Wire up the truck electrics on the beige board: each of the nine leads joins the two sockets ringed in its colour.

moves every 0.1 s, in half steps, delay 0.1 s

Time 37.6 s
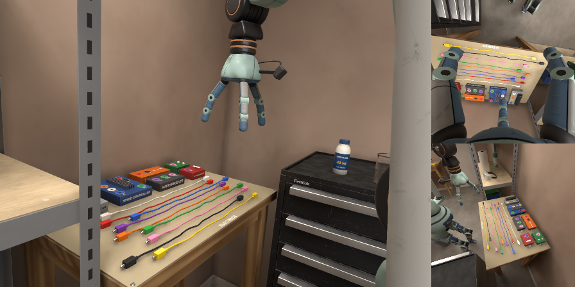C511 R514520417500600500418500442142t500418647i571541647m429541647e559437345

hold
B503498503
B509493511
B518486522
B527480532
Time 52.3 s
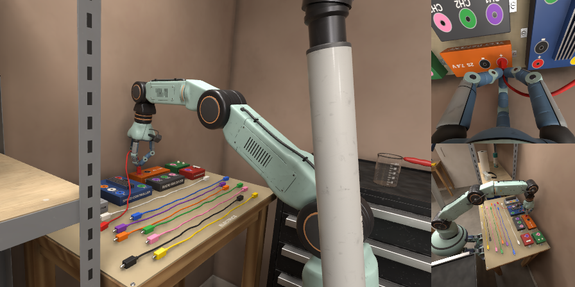C511 R437573501492599507406494467002t500491646i509505645m493504645e506515437

R503510503
R500514503
R499520502
R499524502
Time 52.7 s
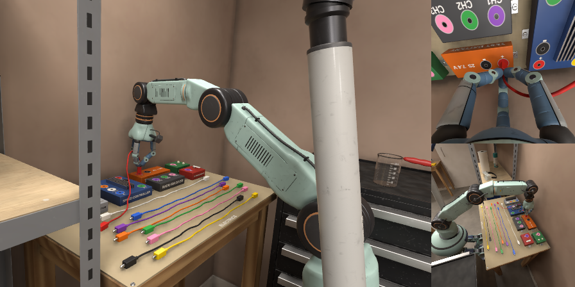C511 R438573501491599507406494467002t500491646i508504645m493504645e506514437

R499524502
R497530503
R497528503
R499520502
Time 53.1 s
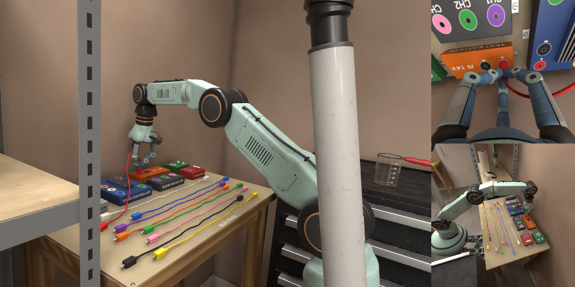C511 R438574501491599508406494467002t500491645i508504644m493504644e506514437

R499510502
R500502500
R500498500t500503499i496498499m503498499
R500496500t500498500i501501500m498501500
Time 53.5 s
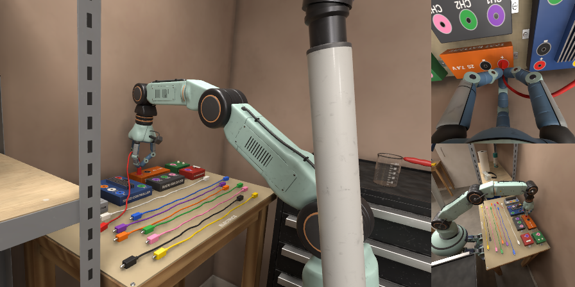C511 R438574501491599507406494467002t500491646i508504645m493504645e506514437

R500496500t500492501i506504501m493505501
Rt500491500i508505501m491506501
Rt500492501m492505502
hold
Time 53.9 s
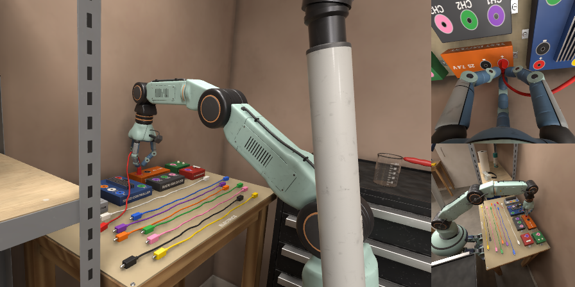C511 R438573501492599507406494467013t500485646i512507646m488507645e506514437

hold
hold
R500496500
R500488500
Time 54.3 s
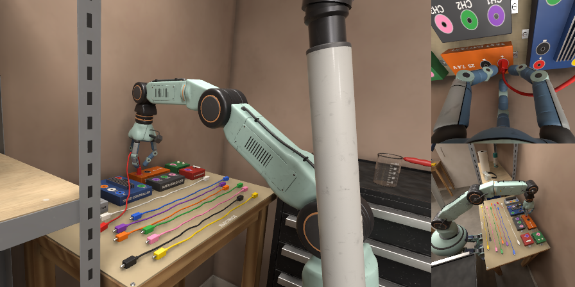C511 R438573501491599507406494467023t500481647i516509646m483510647e506514437

R508472496
R516460487500502497500
R518454466499514494500
R514460442500528490500
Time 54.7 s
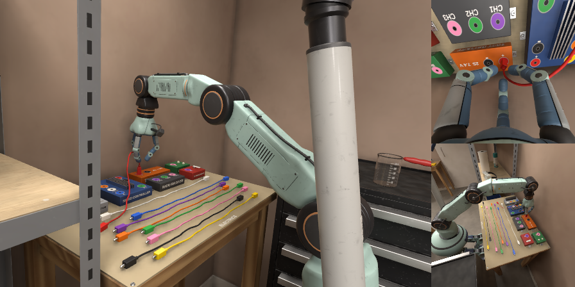C511 R440566499493599507405495469023t500481647i516509646m483510647e507512435

R509472422501542483500
R504486416501552480500
R499498416496558479500
R498502421495560478500
